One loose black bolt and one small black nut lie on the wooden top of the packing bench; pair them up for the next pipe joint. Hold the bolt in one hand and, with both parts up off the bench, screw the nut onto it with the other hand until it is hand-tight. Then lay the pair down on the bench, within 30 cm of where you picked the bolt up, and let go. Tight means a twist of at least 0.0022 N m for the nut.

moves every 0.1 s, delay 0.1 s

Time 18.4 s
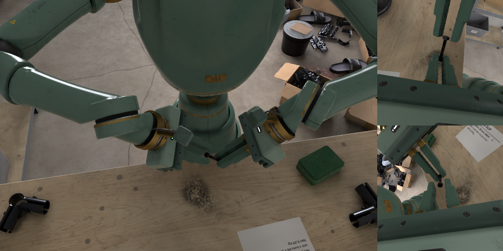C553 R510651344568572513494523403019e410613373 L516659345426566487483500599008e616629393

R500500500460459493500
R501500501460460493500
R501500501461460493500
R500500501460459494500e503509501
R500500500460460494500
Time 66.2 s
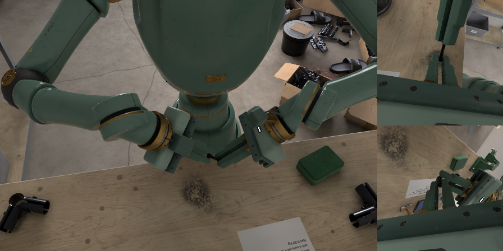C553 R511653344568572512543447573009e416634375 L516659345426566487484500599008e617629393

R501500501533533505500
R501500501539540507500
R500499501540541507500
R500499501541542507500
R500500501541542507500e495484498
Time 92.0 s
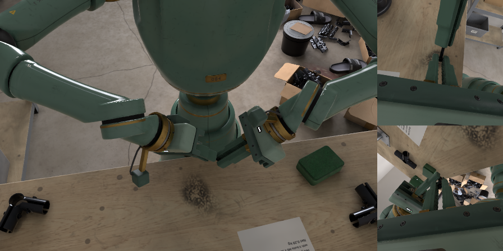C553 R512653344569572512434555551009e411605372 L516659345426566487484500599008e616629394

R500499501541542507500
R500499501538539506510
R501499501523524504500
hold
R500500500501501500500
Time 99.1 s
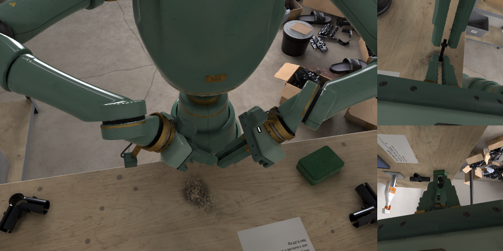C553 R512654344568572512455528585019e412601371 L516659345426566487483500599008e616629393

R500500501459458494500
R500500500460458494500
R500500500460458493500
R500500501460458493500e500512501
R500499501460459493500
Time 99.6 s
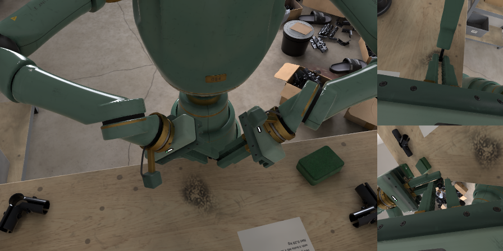C553 R512654344568572512427569503019e411610372 L516659345426566487483500599008e616629393

R501499501459459493500
R500500500459458493500
R500500500459458494500
R500500501460459494500
R500500501460459493500
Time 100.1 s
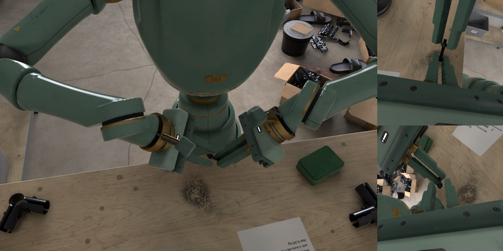C553 R512654344568572512482533407019e411618373 L516659345426566487483500599008e616629393

R500500501459458493500
R500500500459458493500e503510501
R501499500459458493500
R500499501459459494500
R500500501460459494500
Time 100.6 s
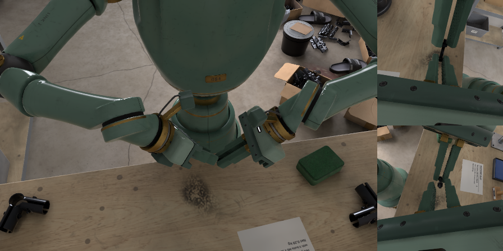C553 R512654344569572512556459428019e413624374 L516659345426566487483500599008e616629393

R500500501460459493500
R500500500460459493500
R500500500459458493500
R501499501459458493500
R500499501462461494481
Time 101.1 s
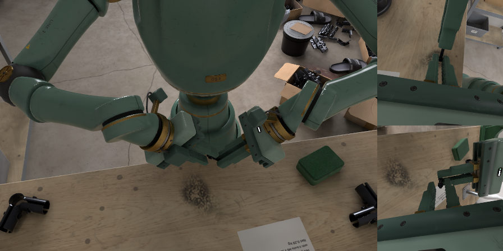C553 R512654344568572512570431518019e415632375 L516659345426566487483500599008e616629393

R500500500477476496500
R500500500492492499500
hold
R500500501503503500500
R500500501518518503500
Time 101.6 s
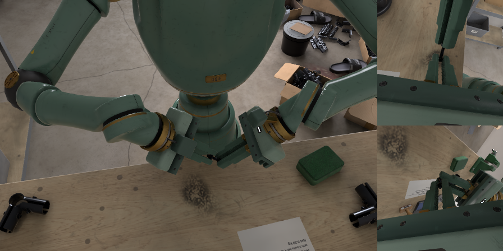C553 R512654344568572512543447573009e417635375 L516659345426566487483500599008e616629393

R500500501533534506500
R500499500539541506500
R500500500540541507500
R500500500540541507500
R500500501540542507500
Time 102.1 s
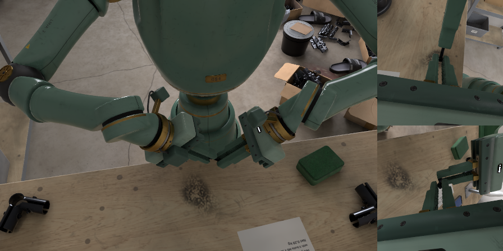C553 R512654344568572512572431500009e415630375 L516659345426566487483500599008e616629393

R500500501540542507500
R500500501540541507500e496484497
R500500500541541507500
R500500500541542507500
R500500501540541507500
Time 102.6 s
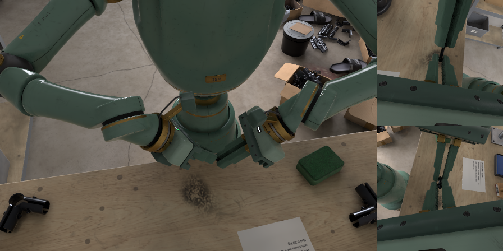C553 R512654344569572512546470416009e412623373 L516659345426566487483500599008e616629393

R500500501540541507500
R500500501541541507500
R501500501541541507500
R501500500540542507500
R500500501540542507500e499483498
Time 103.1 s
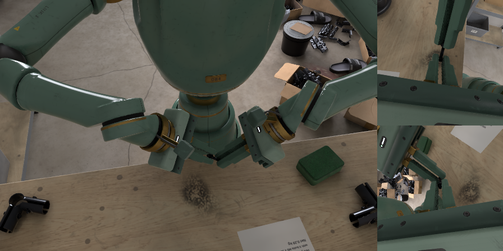C553 R512654344569572512470544415009e411616372 L516659345426566487483500599008e616629393

R500500501540541507500
R500500501541541507500
R501500501541541506500
R501500501540542507500
R500499501540542507500
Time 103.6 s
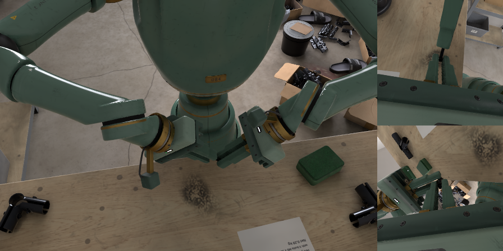C553 R512654344569572512428566520009e411608372 L516659345426566487483500599008e617629393

R501499501540542507500e502482499
R501500501540541507500
R500500501538538506510
R500500500523524503500
R500499500508509501500
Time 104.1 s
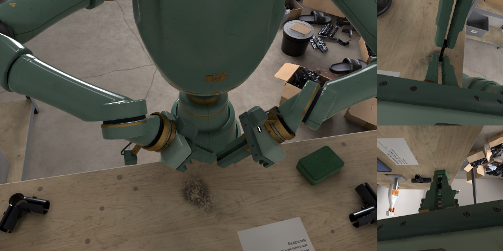C553 R512654344568572512466517592009e412599371 L516659345426566487483500599008e616629394

R500500501
hold
hold
R500499500
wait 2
R500499501482482497500e498504501
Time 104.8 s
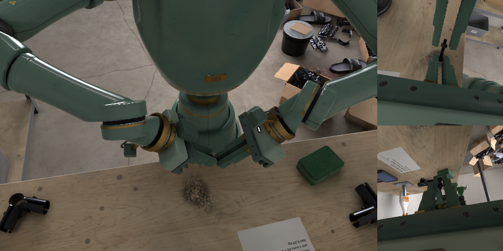C553 R512654344569572512480503598019e412598371 L516659345426566487483500599008e616629394

R500500501465464494500
R500500501460459494500
R500500500460459494500
R500500500460458493500
R500500500460458493500
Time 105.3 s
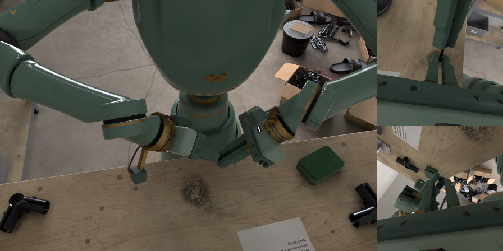C553 R512654344568572512432557545019e411605371 L516659345426566487483500599008e616629394

R500499501460459493500
R500499501459459493500e500512501
R500500501459458493500
R500500500459458494500
R500500500459458494500
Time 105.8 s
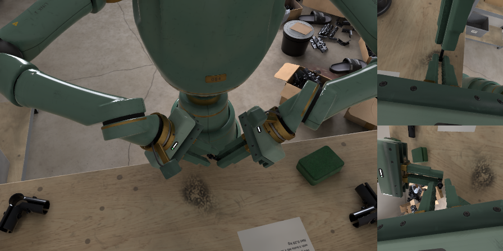C553 R512654344569572512447560440019e411613372 L516659345426566487483500599008e616629393

R500499501460458493500
R500500501460458493500
R500500500459459493500e502510501
R500499500459459493500
R500499501460459494500
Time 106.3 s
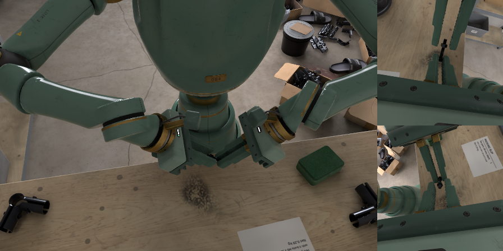C553 R512654344569572512514503401019e412620373 L516659345426566487483500599008e616629393

R500500501459458494500
R500500501459458493500
R500500501459458493500
R500500500460458493500
R500500500460459493500
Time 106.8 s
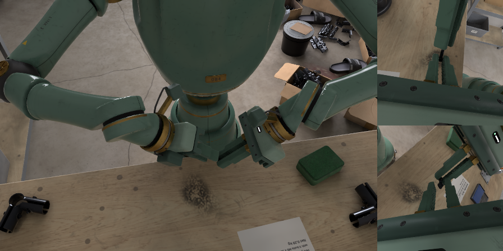C553 R512654344568572512572436474019e414628374 L516659345426566487483500599008e616629393

R500500500459459493500
R500499501459459493500
R500499501462461494481
R500500501477476497500
R501500500492492499500
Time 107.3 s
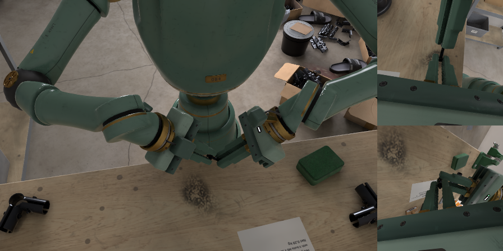C553 R512654344568572512549442565010e417635375 L516659345426566487483500599008e616629393

hold
R500500501503503500500
R500500501517518502500
R500500501533533505500
R501499501539540507500
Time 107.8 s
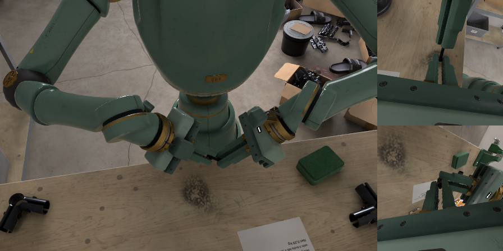C553 R512654344569572512557437552009e416635376 L516659345426566487483500599008e616629393

R501500500540541507500
R501500500540542507500
R500500501541542507500e495483497
R500499501541542507500
R500500501540542507500
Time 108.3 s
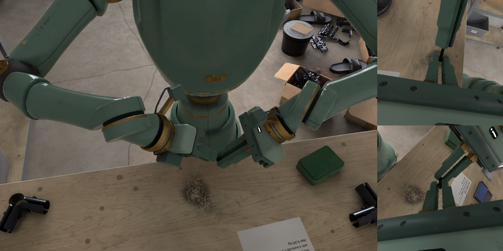C553 R512654344569572512566446447009e414627374 L516659345426566487483500599008e617629394

R501500500540541507500
R500500500540541507500
R500500501540542507500
R500500501540542507500
R501500501541541507500
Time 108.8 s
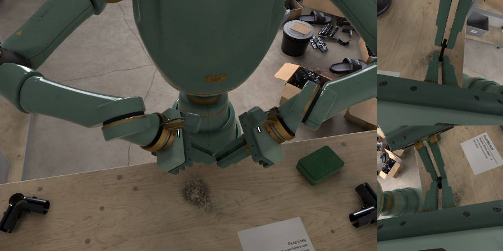C553 R512654344568572512501515401009e412620373 L516659345426566487484500599008e616629393

R501500500541541507500
R501500500540542507500
R500500501540542507500e499483498
R500500501540542506500
R500500501541542506500
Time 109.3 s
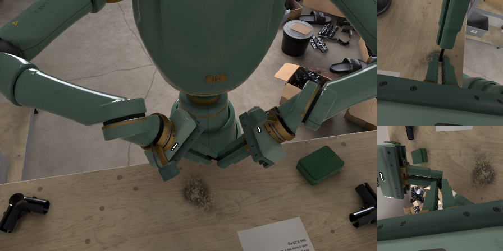C553 R512654344568572512435568466009e411612372 L516659345426566487484500599008e617629394

R500500501541541507500
R501500501540541507500
R501500501540542507500
R501500501541542507500
R501500501541542507500e504479498
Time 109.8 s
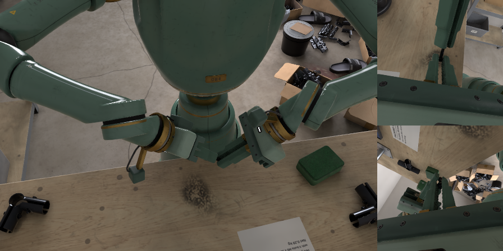C553 R512654344569572512438550560009e411605371 L516659345426566487484500599008e617629394

R501500500537538506510
R500500501522523504500
R500500501508508502500
R500499500
hold
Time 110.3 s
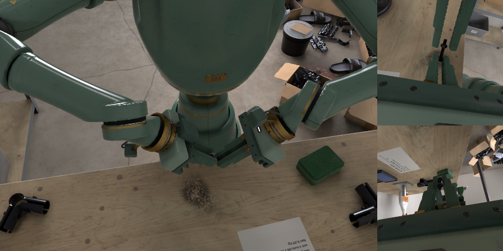C553 R512654344568572512479503598019e413598371 L516659345426566487483501599008e616629394

hold
R500499501482483497500
R500499501465465494500
R500500500460459493500
R500500500460458493500
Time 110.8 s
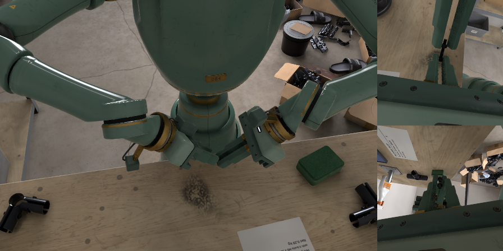C553 R513654344569572512450535579019e412601371 L516659345426566487483500599008e616629394

R500499500460458494500
R499499501459458494500
R500500501460458493500
R500500501460458493500e500512501
R500500500460459493500
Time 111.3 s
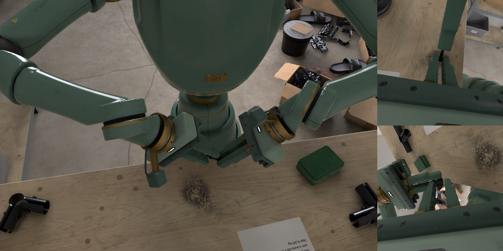C553 R512654344568572513431569481019e411611372 L516659345426566487483500599008e616629394

R500500500459459493500
R500500501459459493500
R500499501460458493500
R500499501460458494500
R500500500460459494500
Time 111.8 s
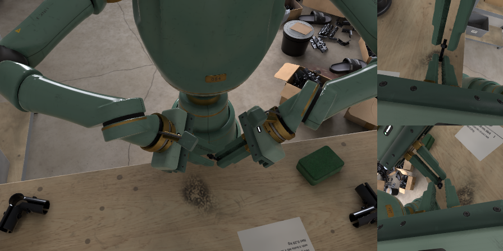C553 R512654344569572512482533407019e412618373 L516659345426566487483500599008e616629393

R500500501459458493500e502511501
R500500501459458493500
R500499500459459493500
R500500500460459493500
R500500501460459493500
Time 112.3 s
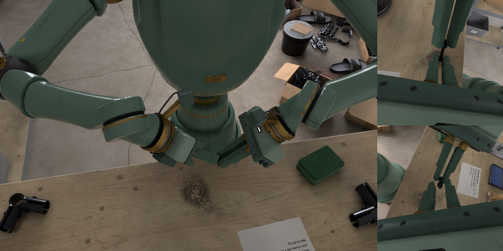C553 R512654344568572512560454435019e413625374 L516659345426566487483500599008e617629393

R501500501459458493500
R500500501459458494500
R500500500459459494500
R500499500459458493500
R500499501462461493481
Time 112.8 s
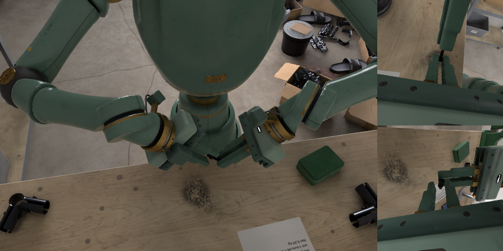C553 R512654344568572512564434539019e416633375 L516659345426566487483500599008e617629393

R500500501477476496500
hold
hold
R500500500503503500500
R500500500517518503500
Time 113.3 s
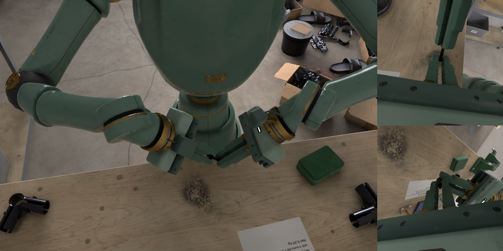C553 R512654344568572512544447572009e417636376 L516659345426566487483500599008e617629393

R500500501533534506500
R501500501539540507500
R501500501540541507500e494483497
R500500501540542507500
R500500501541542507500
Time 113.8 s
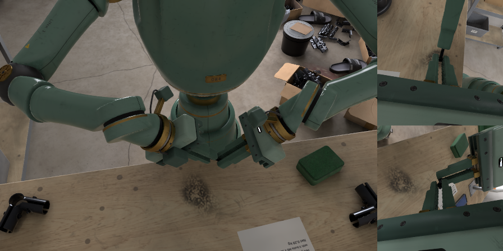C553 R512654344568572512573432489009e415630374 L516659345426566487483500599008e617629394

R500500501541541507500
R501500500541541507500
R501500500540542507500
R500500501540542507500
R500500501541542507500
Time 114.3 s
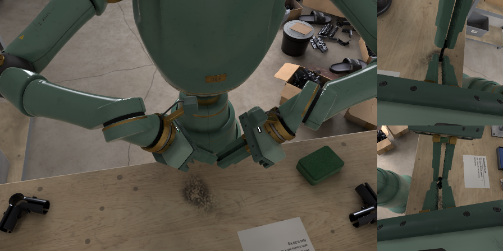C553 R512654344569572512532485407009e413623373 L516659345426566487483500599008e617629394

R500500501541541507500
R501500500541541507500
R501500500540541507500
R500500501540541507500e500483497
R500500501541542507500
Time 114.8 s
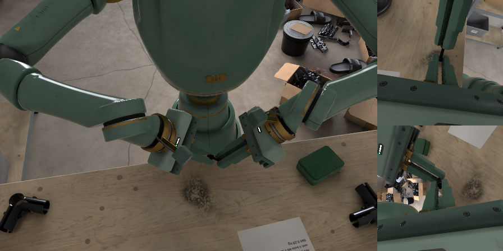C553 R512654344569572512456554429009e412616372 L516659345426566487483500599008e617629394

R500500501541542507500
R501500501540542507500
R501500501540541507500
R501500501540541507500
R501500500540542507500
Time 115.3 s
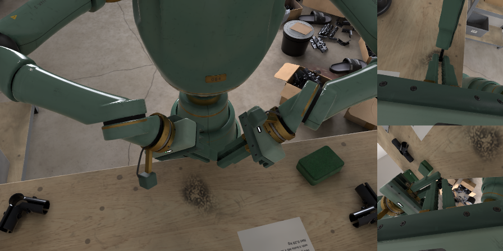C553 R512654344568572512429563531009e411608372 L516659345426566487483500599008e617629394

R500500501540542506500
R500500501541542506500e504480498
R500500501538539506510
R501500500523524505500
hold
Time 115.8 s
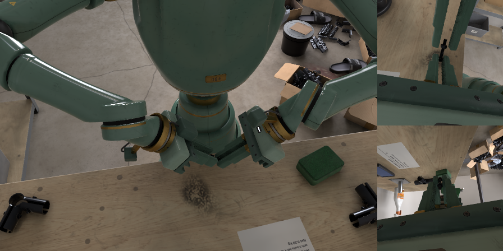C553 R512654344569572512477506597019e412599371 L516659345426566487483501599008e616629393

R500499500
hold
hold
R500499501500500500500
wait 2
R500500500483482497500
R500500500466464494500
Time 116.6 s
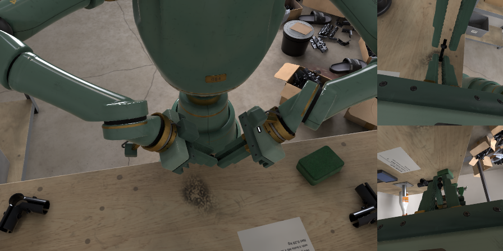C553 R513654344568572512476506597019e413597371 L516659345426566487483500599008e616629393

R500500501460459493500
R500499501459458493500
R500499501459458493500
R500500500459458493500
R500500500460458493500
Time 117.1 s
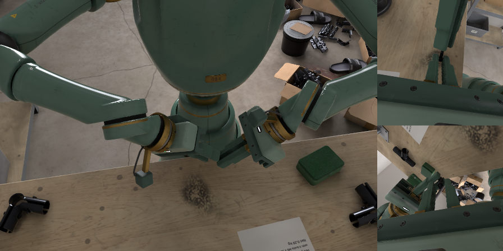C553 R513654344568572512429561535019e411607371 L516659345426566487483500599008e616629393

R500500500460458493500e500512501
R500500501460459493500
R500499501459459493500
R500500501459459493500
R500500501460459494500
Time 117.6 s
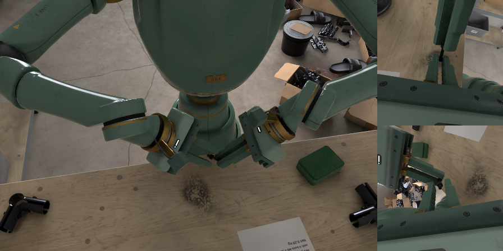C553 R513654344569572512460552424019e411615372 L516659345426566487483500599008e616629393

R500500500459458494500
R500499500459458493500
R500499501459458493500
R500500501460459493500
R500500500460459493500e503510501
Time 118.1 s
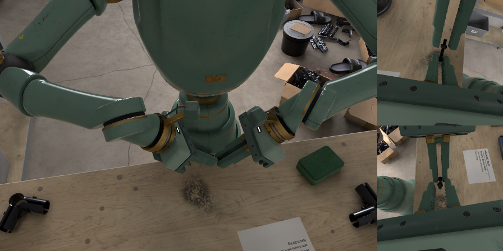C553 R512654344569572512537480409019e413623373 L516659345426566487483500599008e616629393

R500500500459458493500
R500499501459458493500
R500500501459459493500
R500500500459459493500
R500500501459458494500
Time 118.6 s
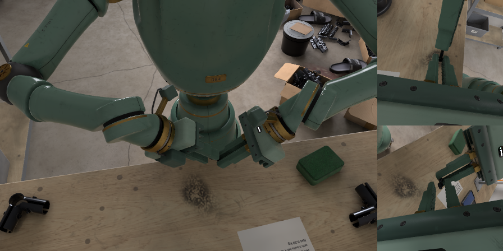C553 R512654344569572512573431496019e414630374 L516659345426566487483500599008e617629393

R501500501460459494500
R501499500463462494481
R500499500476476496500
R500500501492492498500
hold
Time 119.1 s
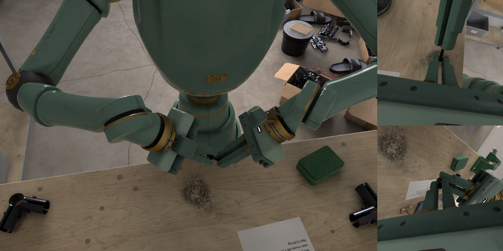C553 R513654344568572512544447572009e417636375 L516659345426566487483500599008e617629393

R500500501503503500500
R500500500518518503500
R500499500533533506500
R500499501539540507500
R500500501540542507500
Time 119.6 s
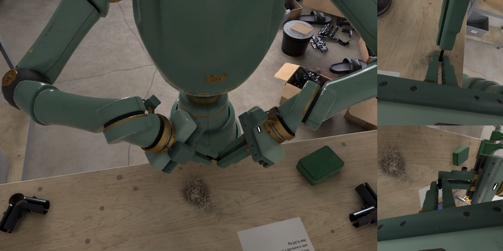C553 R513654344568572513566432533009e416634375 L516659345426566487483500599008e616629393

R500500501540542507500
R500499501540541507500
R500499501541541507500
R500499500541542507500
R500500500541542507500e496484498
